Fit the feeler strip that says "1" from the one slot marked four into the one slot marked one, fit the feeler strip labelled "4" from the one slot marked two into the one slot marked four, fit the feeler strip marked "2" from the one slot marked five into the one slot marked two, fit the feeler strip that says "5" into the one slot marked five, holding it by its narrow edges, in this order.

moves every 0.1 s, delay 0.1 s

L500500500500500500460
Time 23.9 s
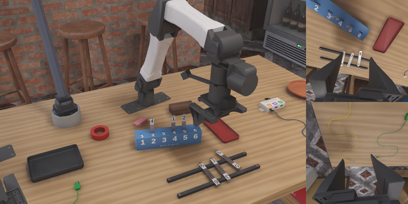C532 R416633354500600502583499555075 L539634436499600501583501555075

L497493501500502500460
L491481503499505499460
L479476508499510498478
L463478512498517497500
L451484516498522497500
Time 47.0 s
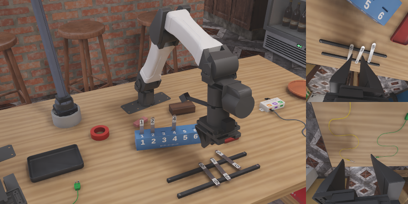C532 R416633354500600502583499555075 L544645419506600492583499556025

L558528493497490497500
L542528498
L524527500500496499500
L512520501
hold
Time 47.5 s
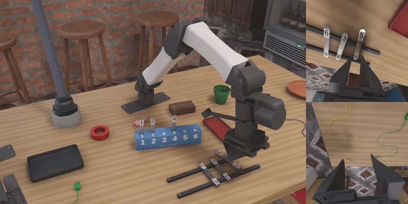C532 R416633354500600502583499555075 L559655417509599490577499564025

hold
L501508504502500501500
hold
L500509504
L499513503501499502500
L498517502
L498517502501499502500
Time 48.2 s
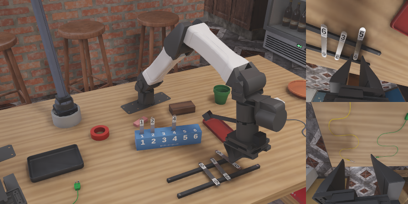C532 R416633354500600502583499555075 L559656417509599489577500564025

L498515502
L499513501
L499513501
hold
hold
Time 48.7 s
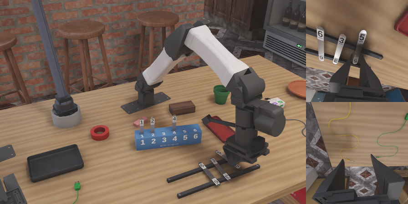C532 R416633354500600502583499555075 L559660417509599489577500564025

hold
L499508502501499502484
hold
hold
hold
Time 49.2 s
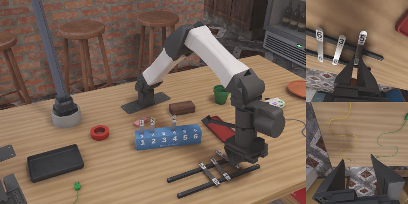C532 R416633354500600502583499555075 L559660417508599490577500564013

hold
L499507502501499501496
hold
L499507502
hold
L499504501
L497491499499501501500
L495475497497503499500
L487465496492507497500
L480459494485511495500
L471460495480514493500
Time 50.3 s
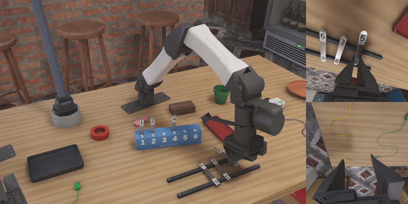C532 R416633354500600502583499555075 L556655417509599486579502561013

L466465497479515493500
L463473502480515493500
L461479507481515493500
L460485511481515493500
L460488514481516493500
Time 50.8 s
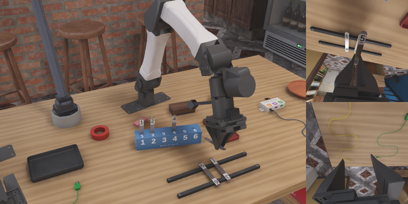C532 R416633354500600502583499555075 L543643417513589456591508542013

L460493516481516492500
L462500516483515493500
L472508513488511494500
L483513508493507496500
L492510503496503498500
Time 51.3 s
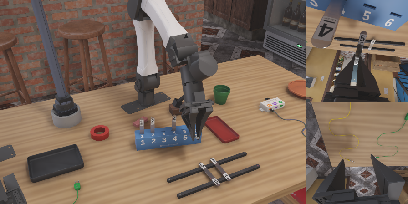C532 R416633354500600502583499555075 L529642422511575435597506522013

L495505501
hold
hold
L498499508500501501509
L498499517503500501500
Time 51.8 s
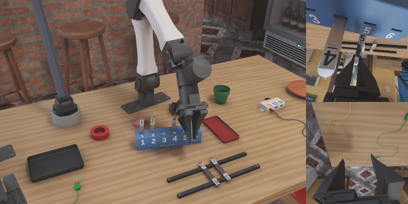C532 R416633354500600502583499555075 L528644423511574434597505522013

L497495521510500502500
L496492521517500502509
L496490525524500503500
L497490527527500504500
L495492527529501505509
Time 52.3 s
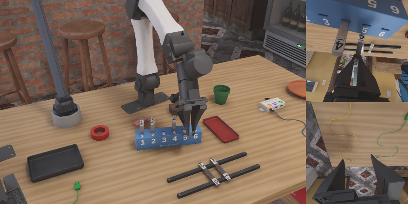C532 R416633354500600502583499555075 L528640429509584446597504522013

L495492527529501505500
L494492527528500504500
L494491527527500504500
L495489525525500504500
L496484522522500503500
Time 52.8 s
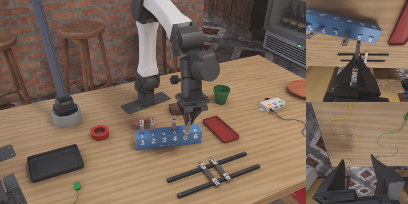C532 R416633354500600502583499555075 L526636438503598480597501523013

L499477519513500501500
L501473518505500499500
L500482518500500499500
L499493518498500498500
L500499514
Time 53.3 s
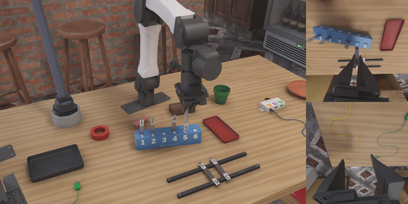C532 R416633354500600502583499555075 L526629445502600493597500523013

hold
hold
hold
L501504504502500501505
L500507505505500502500
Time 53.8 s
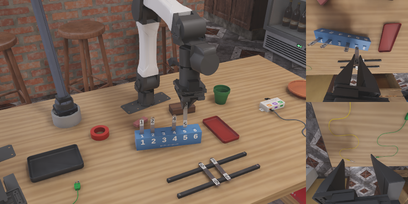C532 R416633354500600502583499555075 L525629448503600492597499523013

hold
hold
L500504503
L500503502502500501500
hold
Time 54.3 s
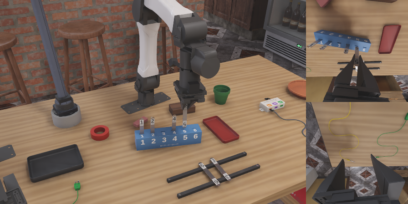C532 R416633354500600502583499555075 L525630448501600495597500523013

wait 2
L501502500500500500500
L502501499
L502501498499500499500
L502501499
hold
L501501500500500500500
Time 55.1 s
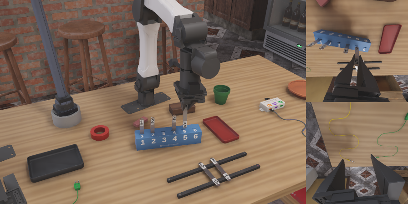C532 R416633354500600502583499555075 L525631448501600494597500523013

L501501500
hold
hold
L501501502501500500500
L500501504502500501500
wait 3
L501501500500500500500
L502501499499500500500
L502501498
hold
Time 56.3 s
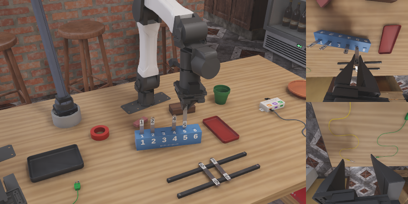C532 R416633354500600502583499555075 L525631448501600494597500523013

hold
L501504500501500501500
L501508501503500501500
L501510501504500502500
L501510501504500502500
L501508501
L501506501
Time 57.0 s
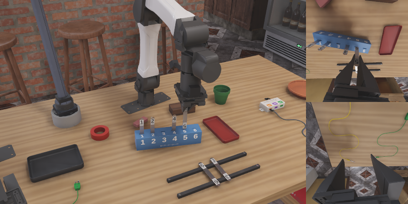C532 R416633354500600502583499555075 L525632448500600497597501523013

hold
hold
L500508500502500500500
L498512499503501500500
L499516500
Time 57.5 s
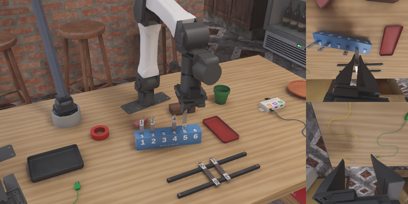C532 R416633354500600502583499555075 L525634448499600498597501523013

L499519500
L499520501
L499520501
L499519501
L499518501
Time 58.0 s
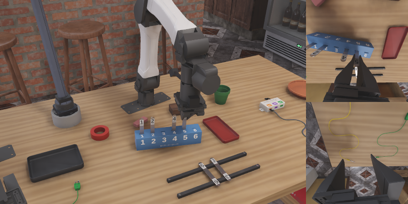C532 R416633354500600502583499555075 L524641448499600499597501523013

L500514501
hold
hold
L499510501502500499511
hold
hold
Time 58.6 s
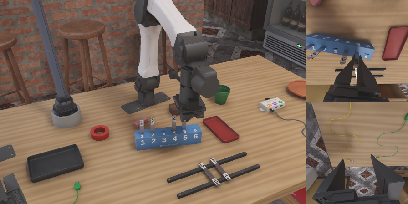C532 R416633354500600502583499555075 L524642448500600499597500522024

L500509501
hold
hold
hold
L501491500500500499500
L501478499499500499500
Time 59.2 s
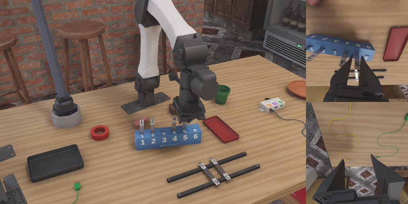C532 R416633354500600502583499555075 L524643448499600500598501522024

L501466499
L501459498498500498540
L499457503498500498540
L496458509498499498540
L492462516499499498530
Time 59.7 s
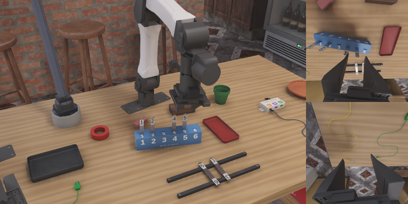C532 R416633354500600502583499555075 L524629449500600500597500523064

L490467519
L491474518499500499500
L493481513
L495487508
hold
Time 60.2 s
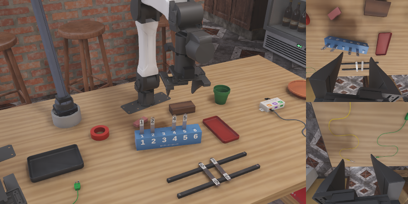C532 R416633354500600502583499555075 L521620456500600500597500523075

hold
hold
hold
hold
hold
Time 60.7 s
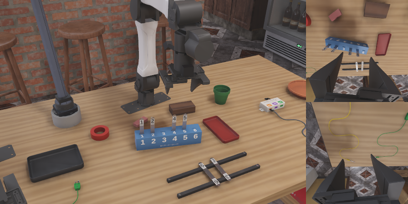C532 R416633354500600502583499555075 L521620456500600500597500523075

hold
hold
hold
hold
